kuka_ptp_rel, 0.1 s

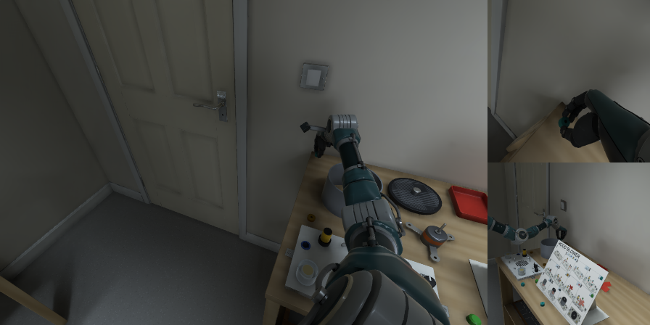R joints 13 55 35 55 28 -61 5, 398 -787 937, 3 -4 -100, 58 -81 5, 13, tips 15 33 124, 24 62 125, 6 60 124, -10 41 58, -22 41 52. Torso joints 762. Base. Head -46 40. Camera 111 -69 1493, 53 -55 -65, -72 -69 0

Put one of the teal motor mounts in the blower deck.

PTP_REL {A1 -4.04, A2 -2.17, A3 2.74, A4 7.47, A5 -0.74, A6 -3.52, A7 2.41}
GRIP(0.5)
SET_thumb({thumb_x 1.0, thumb_y 1.1, thumb_z 0.0})
SET_middle({middle_x 0.1, middle_y -1.3, middle_z -0.4})
SET_ring({ring_x -1.0, ring_y 0.7, ring_z -0.9})
SET_little({little_x -0.3, little_y 1.1, little_z -0.9})
